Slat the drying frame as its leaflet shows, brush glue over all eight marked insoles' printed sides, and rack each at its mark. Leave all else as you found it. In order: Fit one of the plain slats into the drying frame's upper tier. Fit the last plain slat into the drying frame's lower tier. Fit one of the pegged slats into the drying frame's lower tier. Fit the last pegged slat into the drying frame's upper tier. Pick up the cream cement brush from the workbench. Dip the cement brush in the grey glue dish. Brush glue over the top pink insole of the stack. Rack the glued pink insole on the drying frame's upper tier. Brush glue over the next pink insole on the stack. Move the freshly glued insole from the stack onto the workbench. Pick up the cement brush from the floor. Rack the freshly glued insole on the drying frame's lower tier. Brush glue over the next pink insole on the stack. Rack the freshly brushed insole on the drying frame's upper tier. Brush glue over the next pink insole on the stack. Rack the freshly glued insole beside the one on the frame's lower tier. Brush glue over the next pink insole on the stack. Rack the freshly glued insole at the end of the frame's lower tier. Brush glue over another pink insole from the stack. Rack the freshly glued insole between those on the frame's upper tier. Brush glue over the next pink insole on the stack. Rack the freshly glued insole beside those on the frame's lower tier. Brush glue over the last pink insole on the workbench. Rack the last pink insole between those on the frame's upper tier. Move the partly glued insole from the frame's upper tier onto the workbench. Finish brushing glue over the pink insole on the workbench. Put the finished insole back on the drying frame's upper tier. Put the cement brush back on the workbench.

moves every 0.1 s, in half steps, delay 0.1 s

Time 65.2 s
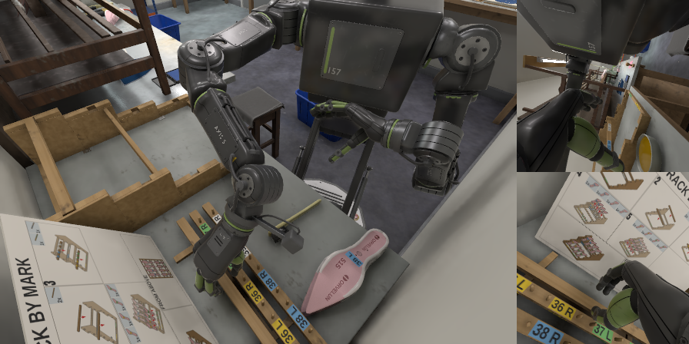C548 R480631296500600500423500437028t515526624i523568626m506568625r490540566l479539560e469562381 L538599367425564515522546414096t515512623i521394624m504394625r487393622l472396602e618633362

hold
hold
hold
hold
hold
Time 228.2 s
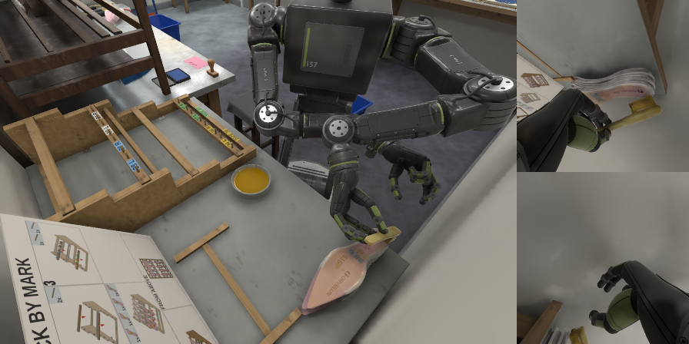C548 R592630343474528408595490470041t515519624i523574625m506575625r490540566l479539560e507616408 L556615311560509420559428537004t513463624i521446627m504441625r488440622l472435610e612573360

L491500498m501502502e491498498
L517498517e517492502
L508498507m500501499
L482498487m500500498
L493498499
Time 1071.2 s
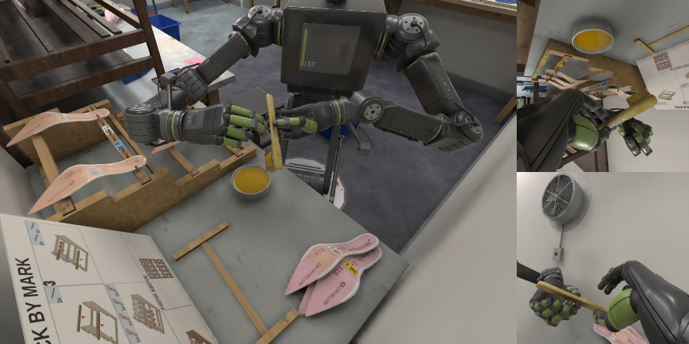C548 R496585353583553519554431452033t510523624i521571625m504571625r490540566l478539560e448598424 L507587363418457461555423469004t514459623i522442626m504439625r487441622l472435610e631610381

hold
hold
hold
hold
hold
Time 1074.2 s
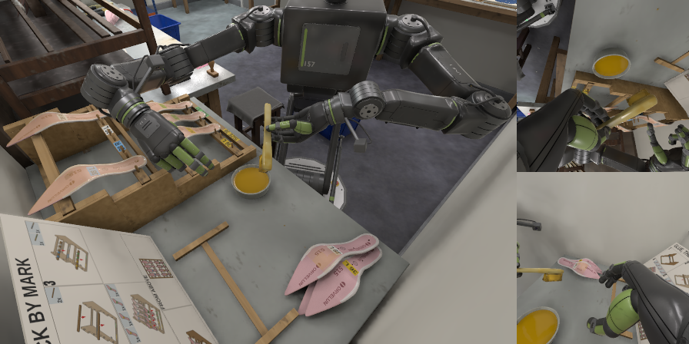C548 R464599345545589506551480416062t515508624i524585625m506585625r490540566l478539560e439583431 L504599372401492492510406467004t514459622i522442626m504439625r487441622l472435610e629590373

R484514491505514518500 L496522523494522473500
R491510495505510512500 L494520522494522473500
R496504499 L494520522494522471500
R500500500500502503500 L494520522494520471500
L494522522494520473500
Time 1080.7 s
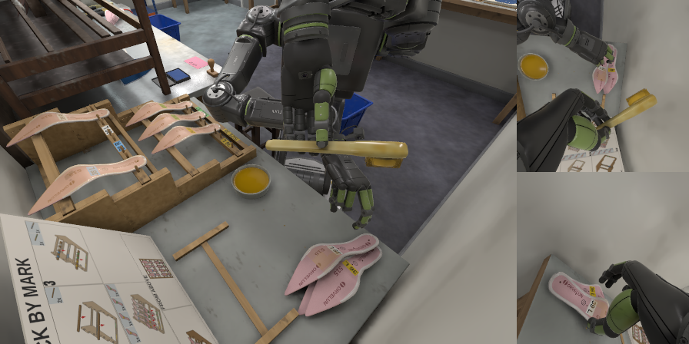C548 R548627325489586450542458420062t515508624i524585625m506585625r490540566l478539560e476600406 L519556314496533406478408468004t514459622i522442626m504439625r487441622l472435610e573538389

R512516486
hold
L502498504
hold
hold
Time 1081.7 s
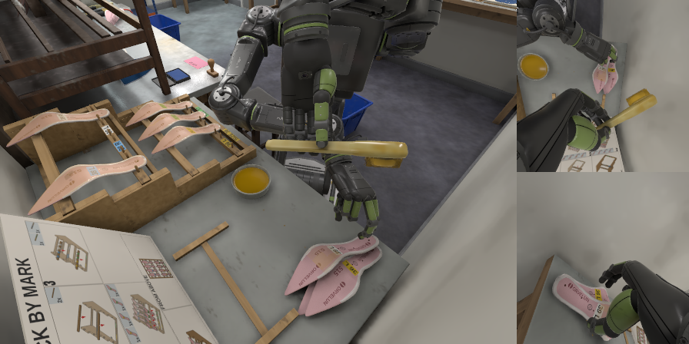C548 R549629323489585449543458420062t515508624i524585625m506585625r490540566l478539560e478601406 L519556314495533406478408468004t514459622i522442626m504439625r487441622l472435610e573538389

R502498501
hold
hold
hold
hold
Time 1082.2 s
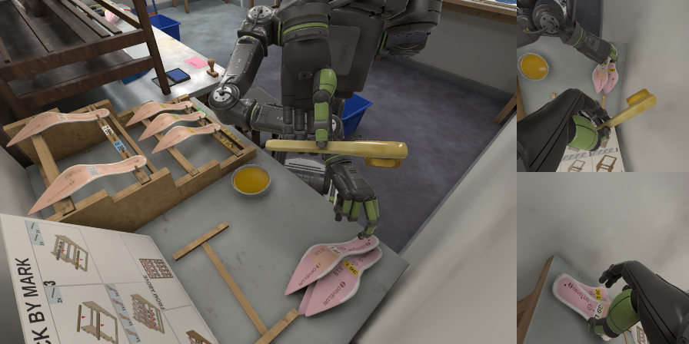C548 R549629323489586449543458420062t515508624i524585625m506585625r490540566l478539560e478601406 L519556314495533406478408468004t514459622i522442626m504439625r487441622l472435610e573538389

hold
R498514490499502502500
R494530476497504503500
R492540469496504505500
R494540471496502505500
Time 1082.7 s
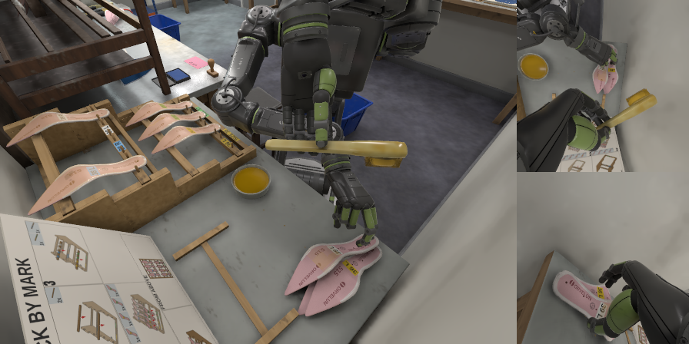C548 R548635319486584448542457420062t515508624i524585625m506585625r490540566l478539560e480604406 L519556314495533406478408468004t514459622i522442626m504439625r487441622l472435610e573538389

R496532478
R495522485
R498510493
R502502501
Rt501500501
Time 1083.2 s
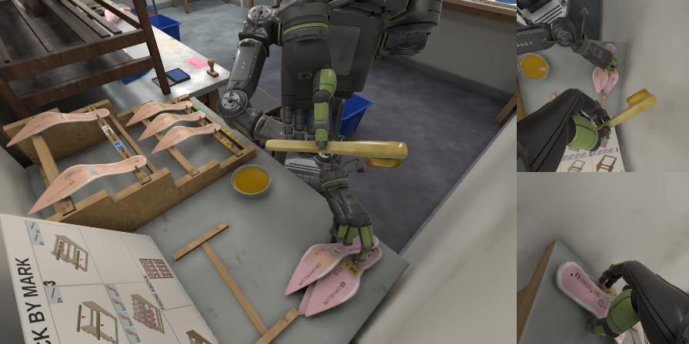C548 R547641315486584448542457420062t514508624i524585625m506585625r490540566l478539560e483606406 L519556314495533406478408468004t514459622i522442626m504439625r487441622l472435610e573538389

hold
hold
Rt501500500
Ri497494500m498494500
Rt502506500i497490500m498490500
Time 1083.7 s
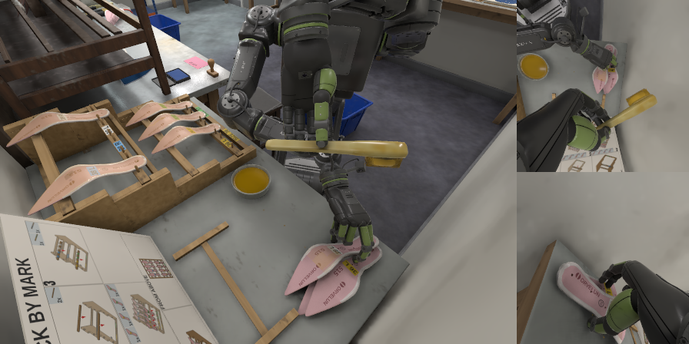C548 R547640315486584448542457420061t514509624i523584625m506584625r490540566l478539560e483606406 L519556314495533406478408468004t514459622i522442626m504439625r487441622l472435610e573538389

Rt503513500
Ri499492500m500492500
Rm500496500
Ri500494500m500493499
Ri500492500m500490499
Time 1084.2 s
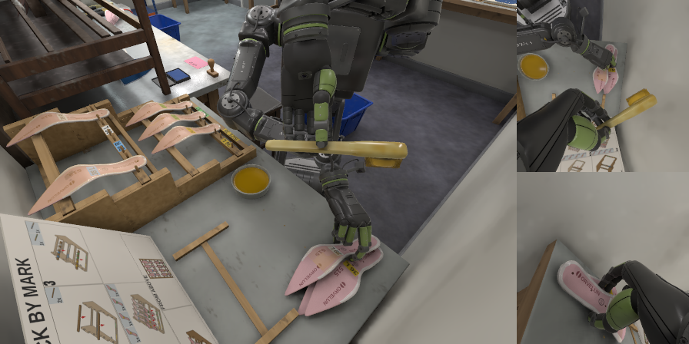C548 R547641315486584448542457420045t517516625i521575625m504575626r490540566l478539560e483606406 L519556314495533406478408468004t514459622i522442626m504439625r487441622l472435610e573538389

Ri500491500m500489498
Ri500490499m500489497
Rt500508499i500491498m500490496
Ri500494498
hold
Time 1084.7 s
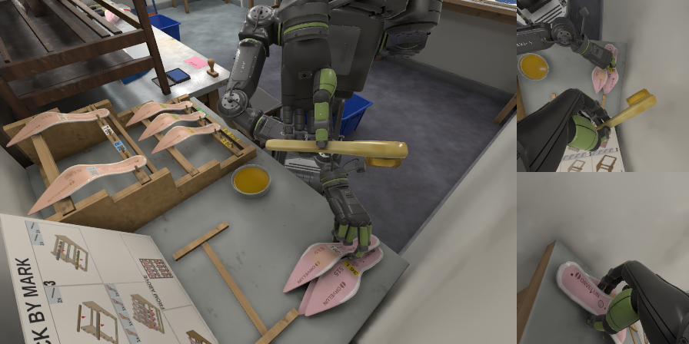C548 R547640315486584447542457420044t517512625i521570625m504570625r490540566l478539560e483606406 L519556314495533406478408468004t514459622i522442626m504439625r487441622l472435610e573538389

hold
hold
hold
R499490504
R498480506502500501500
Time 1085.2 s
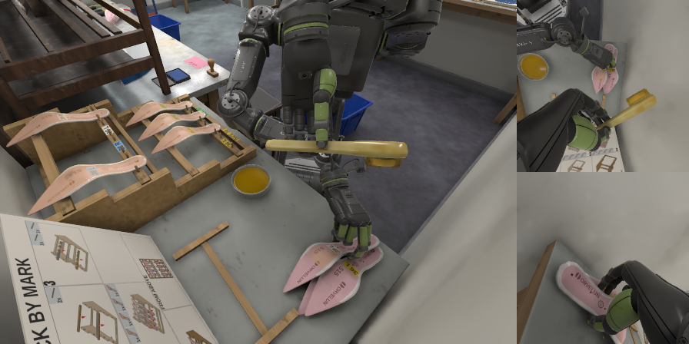C548 R547640315486584448542457420044t517511625i521570625m504570625r490540566l478539560e483606406 L519556314495533406478408468004t514459622i522442626m504439625r487441622l472435610e573538389

R493478508506498505500
R492486512511494509500e489468491
R492492515514492512500
R491494516516492512500
R491496516518490513500
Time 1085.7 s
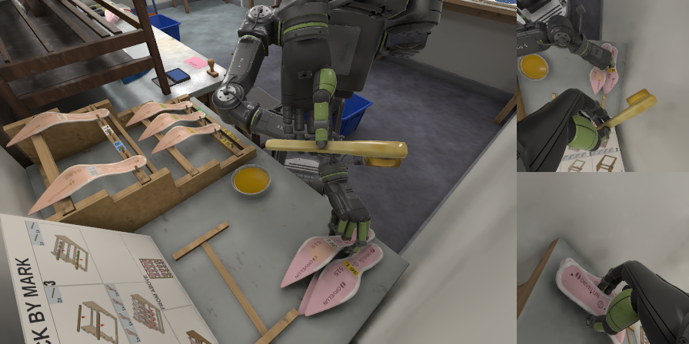C548 R545637318481588456549470418044t518511625i521570625m504570624r490540566l478539560e480599404 L519556314495533406478408468004t514459622i522442626m504439625r487441622l472435610e573538388

R491498516518490513500
R491498516518492513500
R491498516518492516500
R491498516518490516500
R491498516518490513500
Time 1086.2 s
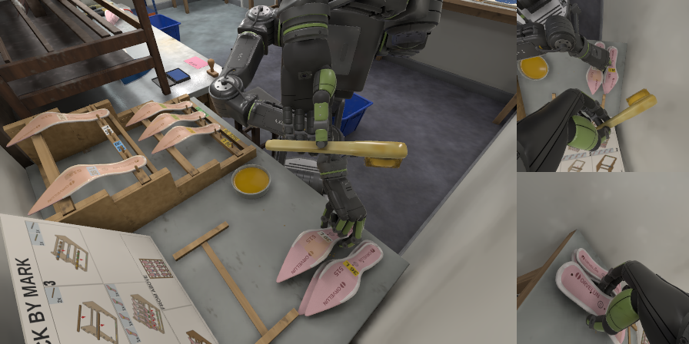C548 R541638323472591469559491420044t518511625i521570625m504570624r490540566l478539560e479592403 L519556314495533406478408468004t514459622i522442626m504439625r487441622l472435610e573538388

R492498515515492510500
R495498512513494509500
R496498507508496507500
R499498504505498504500
R499498504
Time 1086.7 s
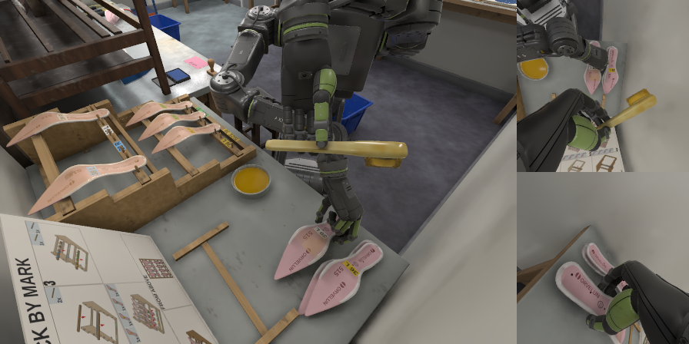C548 R540638325467592477564504423044t518511625i521570625m504570624r490540566l478539560e480589402 L519556314495533406478408468004t514459622i522442626m504439625r487441622l472435610e573538388

hold
hold
hold
hold
hold
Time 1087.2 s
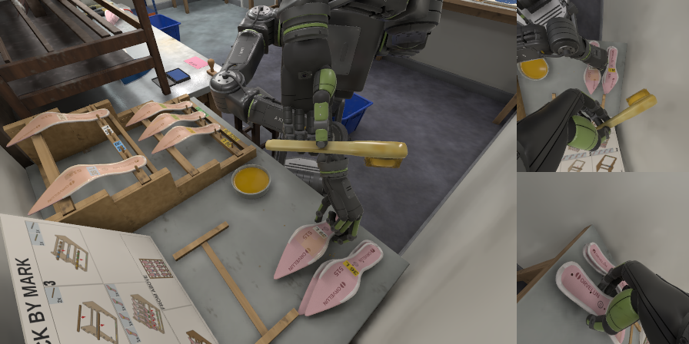C548 R539638326467592477564504423044t518511625i521570625m504570624r490540566l478539560e480588402 L519556314495533406478408468004t514459622i522442626m504439625r487441622l472435610e573538388

R502506501
R502516501500498503500
R502518501502498504500
R502512501
hold
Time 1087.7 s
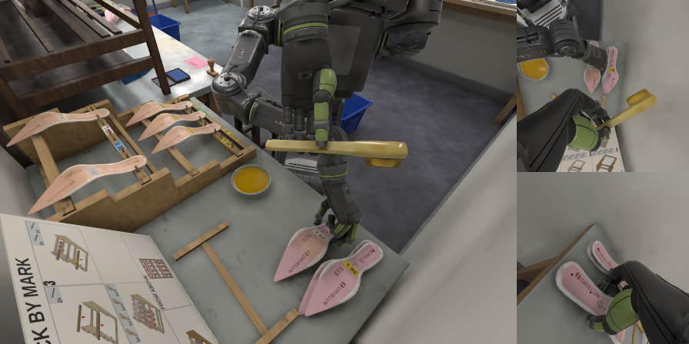C548 R539642325465591478564506424044t518511625i521570625m504570624r490540566l478539560e481590402 L519556314495533406478408468004t514459622i522442626m504439625r487441622l472435610e573538388

R503500503
hold
hold
hold
Rt498496500i500510500m500509500
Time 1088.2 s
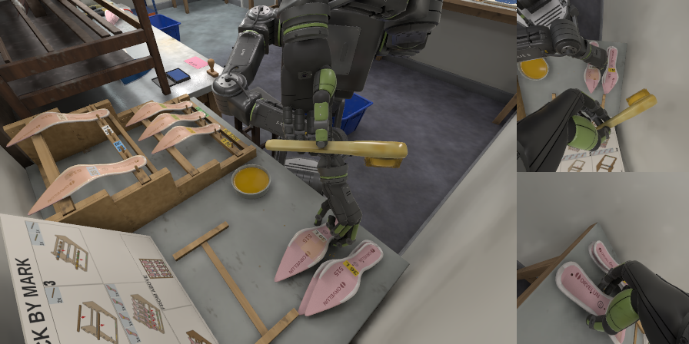C548 R540642326465591478564506424044t518511625i521570625m504570624r490540566l478539560e481590402 L519556314495533406478408468004t514459622i522442626m504439625r487441622l472435610e573538388

Rt498493499i499510500m500508499
Rt497491499i499511500m501508499
Rt499497500i500510500m500510500
Rt500503500i501505500m500507501
Rt500506500i501501500m500504501
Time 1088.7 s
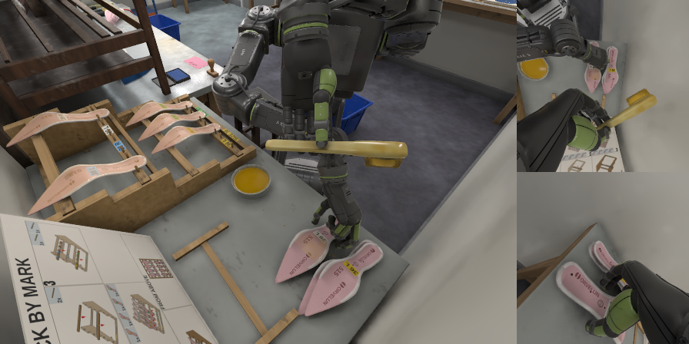C548 R540642326465591478564506424064t515505624i521585625m504583624r490540566l478539560e481590402 L519556314495533406478408468004t514459622i522442626m504439625r487441622l472435610e573538388

Rt500505500m500500501
hold
hold
hold
hold
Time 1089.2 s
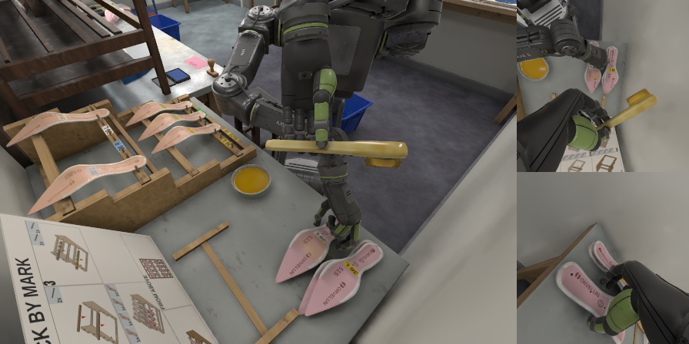C548 R540642326465591478564506424058t515510624i521583625m504583625r490540566l478539560e481590402 L519556314495533406478408468004t514459622i522442626m504439625r487441622l472435610e573538388

R509476508t500505500i502495500m502495500 L499516507503508503500
R520458517496498502500 L495536512506514505500
R530466526485492508500i502495500m502495500e497480497 L494556516508522509500
R534490535476486516500t500504500i501495500m501495500 L493570520511528512500
R535500536471484518500t500504500 L492582522512528513500
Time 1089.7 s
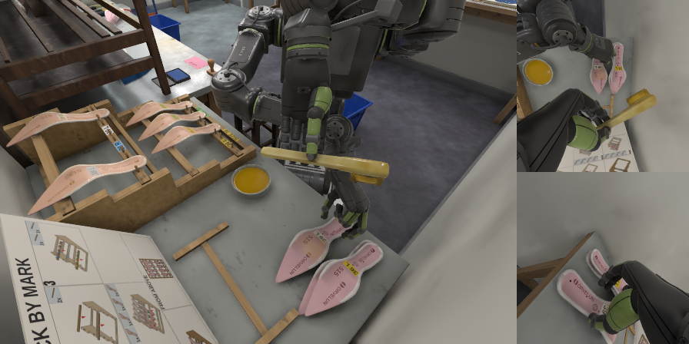C548 R545636330462586466568502427047t515515624i524577625m506577625r490540566l478539560e481587401 L517569317479538410479408466004t514459622i522442626m504439625r487441622l472435610e585541381

R532506533471484518500i500497500m500497500 L487586521511528512500
R528508529471484518500t500504500m500498500 L487588521511528512500
R527506526471484518500t500511498i499494499m500494498r500500498l501500498 L490590518511526512500
R526506522470482516500t500503500i500498500m500498500r500500499l501500500 L491592516509524511500
R522508517470480516500t499498500i500501500m500501500r500500501 L490592515508524509500
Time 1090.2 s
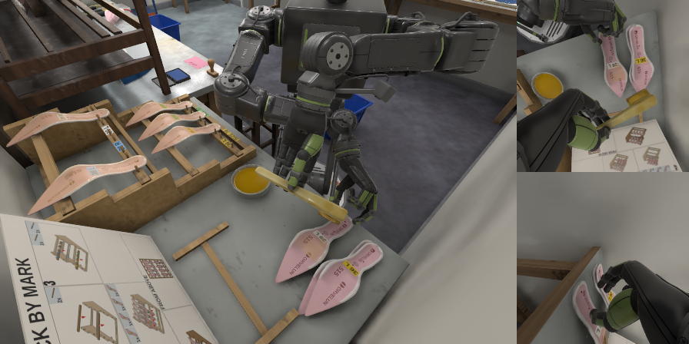C548 R553637336458566438580494440032t516525624i523571625m506571624r490540565l479539559e482591402 L512594322453542423480409463004t514459622i522442626m504439625r487441622l472435610e598555373

R518506513471480515500r500500501l500500501 L491588513506522508500
R518506510471480515500r500500501e500510503 L492582512508520507500
R516508506471480515500t500499500e500510503 L494562510506514505500
R516508503471480515500e503514503 L496538507503508505500
R514508505471480515500e502516504 L498518506
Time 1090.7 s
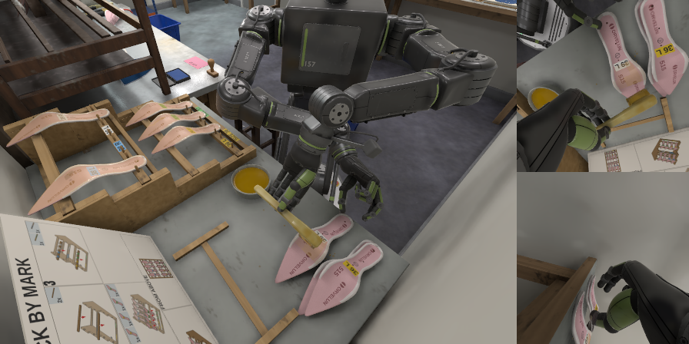C548 R558638337464540416590492458040t515519624i524575625m506574625r490540566l479539560e482595402 L510614325439543433480410461004t514459622i522442626m504439625r487441622l472435610e602567370

R514508502473480513500e502516504 L499504504500502500500
R505514494478486510500e498516506
R499520492486490507500e502516504
R497512495
R497502500497498500500
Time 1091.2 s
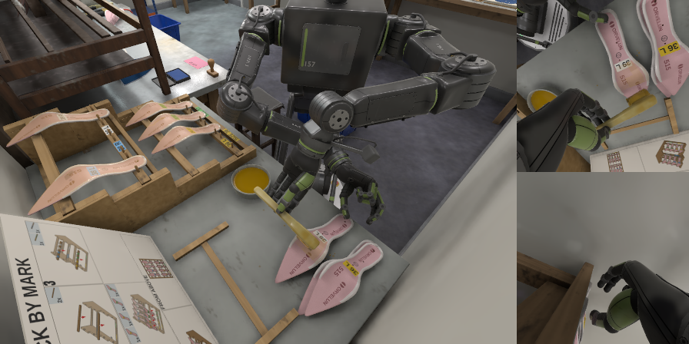C548 R560641336473523407595493471040t515519624i524575625m506574625r490540566l479539560e483598403 L510615325438543434479410461004t514459622i522442626m504439625r487441622l472435610e603567370

R499498502
R500498503500500500500
hold
hold
L499496502
